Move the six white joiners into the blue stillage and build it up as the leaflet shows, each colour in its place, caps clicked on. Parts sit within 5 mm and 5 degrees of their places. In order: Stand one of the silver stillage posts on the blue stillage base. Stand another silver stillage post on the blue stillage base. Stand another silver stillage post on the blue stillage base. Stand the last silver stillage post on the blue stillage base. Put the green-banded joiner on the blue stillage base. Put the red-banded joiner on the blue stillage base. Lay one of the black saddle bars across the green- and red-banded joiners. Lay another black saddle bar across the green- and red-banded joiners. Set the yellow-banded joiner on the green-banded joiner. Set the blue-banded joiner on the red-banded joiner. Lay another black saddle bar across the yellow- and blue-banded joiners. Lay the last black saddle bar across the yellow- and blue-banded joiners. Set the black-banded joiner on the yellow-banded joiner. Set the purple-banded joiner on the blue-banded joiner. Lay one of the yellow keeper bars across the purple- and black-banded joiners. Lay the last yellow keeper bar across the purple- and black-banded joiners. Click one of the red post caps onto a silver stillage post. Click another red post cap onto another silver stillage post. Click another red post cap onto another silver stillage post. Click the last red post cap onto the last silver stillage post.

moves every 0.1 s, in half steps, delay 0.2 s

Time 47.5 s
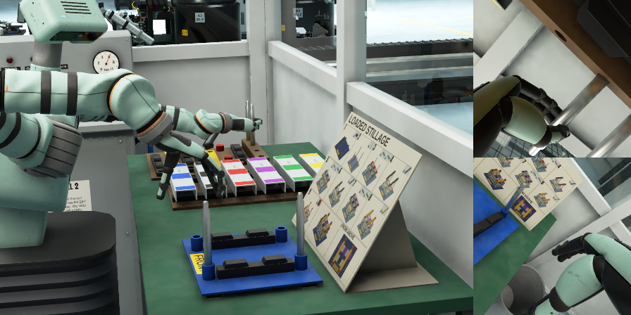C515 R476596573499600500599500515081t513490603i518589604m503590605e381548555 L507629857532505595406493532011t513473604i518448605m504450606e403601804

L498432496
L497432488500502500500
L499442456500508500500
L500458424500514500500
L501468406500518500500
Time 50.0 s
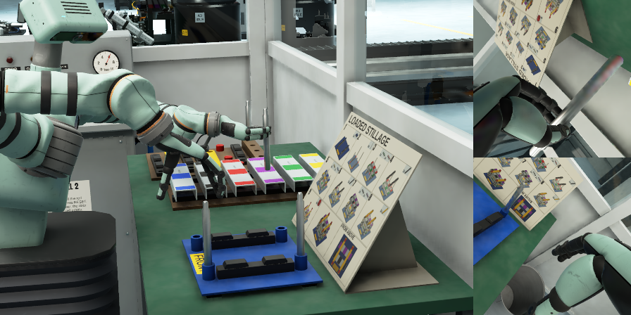C515 R476596573499600500599500515081t513490603i518589604m503590605e381548555 L514609737587505548452493587011t513473605i518449605m503450606e421603798

L501506398500520500500e554520452
L501506398500520500500e554520448
L504508396500520500500e550520444
L503508398500520500500e546518441
L501508398500520500500e545514439
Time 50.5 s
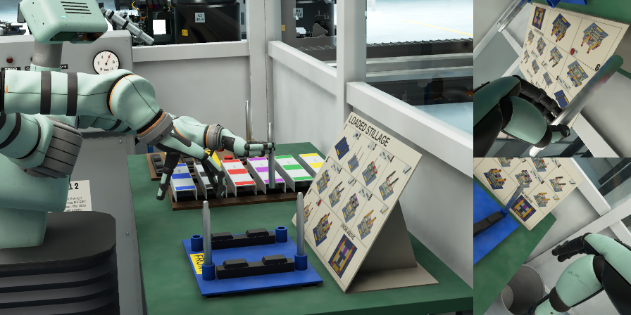C515 R476596573499600500599500515081t513490603i518589604m503590605e381548555 L515613704595505530471493595011t513473605i518449605m503450606e439612781

L501508398500520500500e543510437
L503506400500520500500
L503506404500520500500
L503506410498518500500t499493498i499505498m500505497
L502506422498516500500
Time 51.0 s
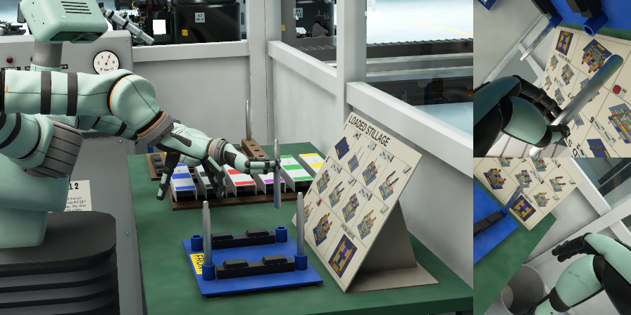C515 R476596572499600500599500515081t513490603i518589604m503590605e381547555 L517615678599505514487493599011t513473605i518449605m503450606e449615766

L501506436500514502500
L501500464
L499496492500504500500
L498496504
hold
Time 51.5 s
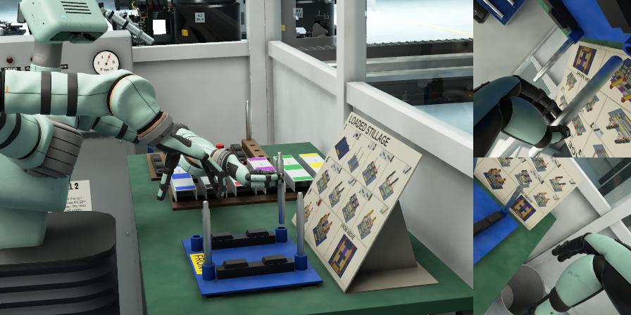C515 R476596572499600501599500515081t513490603i518589604m503590605e381547555 L518617660600505502498493600011t513474605i517449605m503451605e455616753

hold
hold
L498496504
hold
L498498504
hold
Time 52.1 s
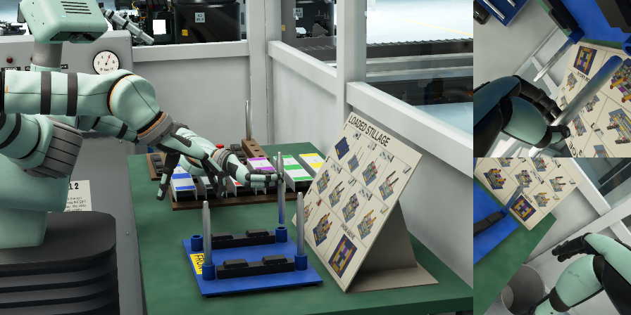C515 R476596572499600501599500515081t513490603i518589604m503590605e381547555 L518617661600505502499493600011t513474605i517449605m503451605e454615754

L498496502
hold
L496500504
L495510510
L495512510e495504508
L496506506
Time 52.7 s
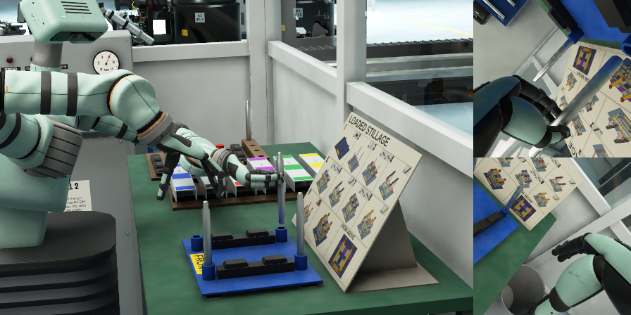C515 R476596572499600501599500515081t513490603i518589604m503590605e381547555 L518618661600505502499493600011t513474605i517449605m503451605e454616754

hold
hold
hold
hold
L496498502
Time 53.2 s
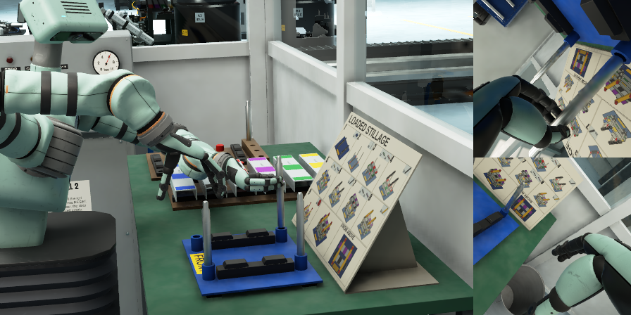C515 R476596572499600501599500515081t513490603i518589604m503590605e381547555 L517620662600505502499493600011t513474605i517449605m503451605e453616755

L496504502
L498508502
L498504502t498492498i500503499m501504499
hold
hold
L498504500502500500500
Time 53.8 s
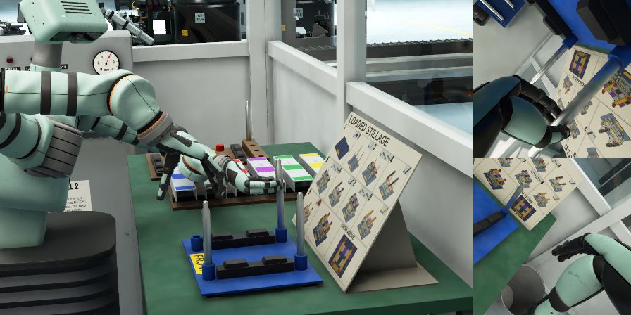C515 R476596572499600501599500515081t513490603i518589604m503590605e381547555 L517621662600505502499493600011t513474605i517449605m503451605e453618755

L498512500
L498516498504500502500
L500518496506500502500
L500516498506500502500
L498512500
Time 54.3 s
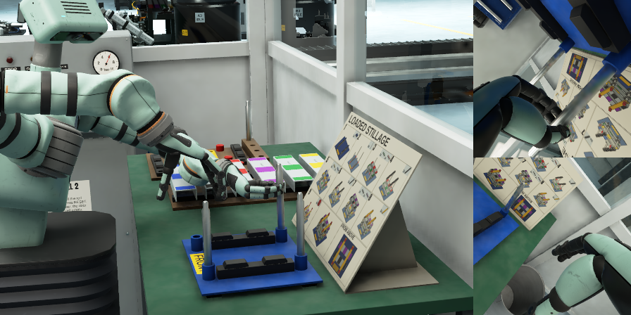C515 R476596572499600501599500515081t513490603i518589604m503590605e381547555 L517625662600506502499490600011t513474605i517449605m504451605e453619754

L498506500
hold
hold
hold
Lt499496499i500502499m500502499
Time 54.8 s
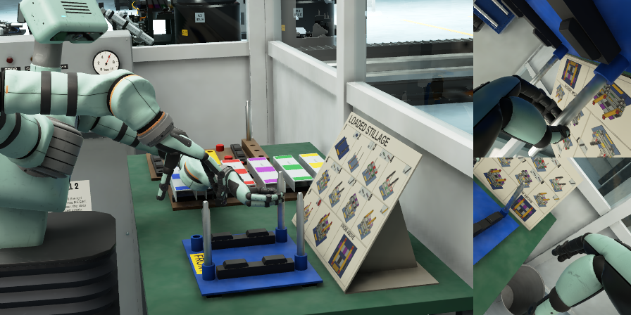C515 R476596572499600501599500515081t513490603i518589604m503590605e381547555 L518628661600507502499488599011t513474605i517449605m504451605e453619753

L498494502t499500500i500501500m500501500
Lt500501500i500499500m500499500
Lt500502500i500498500m500498500
Lt500502500i500497500m500497500
L492496503t500503500i500497500m500497500
L464496503500498500500t500505500i500494500m500492500
L441494512
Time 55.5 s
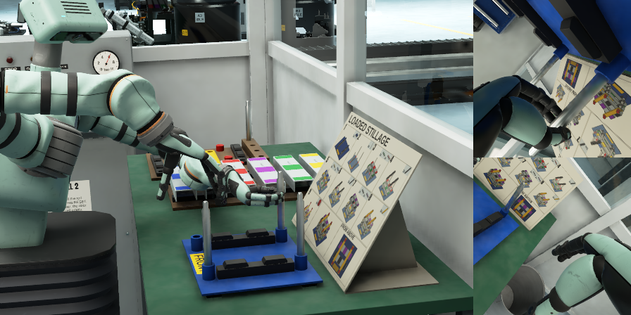C515 R476596572499600501599500515081t513490603i518589604m503590605e381547555 L517628661600507502499488599018t513477605i517446605m504447606e453619753

L449480544500492498500e481508537
L470466578500486498500e480492555
L485458595500482500500e477486563
L493456598498480500500e475482564
L497456598498480498500
